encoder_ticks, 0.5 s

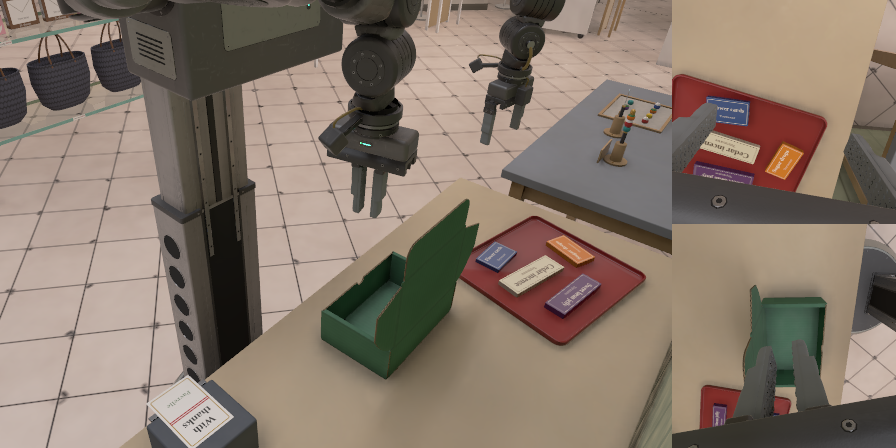R joints 106 14 -108 121 -70 6 90, 422 -103 360, 0 0 -100, -97 -26 0, 16. L joints 93 76 -115 120 -70 -11 127, 352 478 254, 0 0 -100, 9 100 0, 110. Torso joints 945. Base. Camera 811 -638 792, -52 63 -58, 75 66 4
3252,2209,814,3422,1252,2115,3073,16,3103,2917,738,3414,1251,1926,3491,110,945,0,0,2048

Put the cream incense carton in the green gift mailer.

3252,2207,814,3423,1251,2115,3076,16,3102,2920,738,3415,1252,1925,3488,110,945,0,0,1932
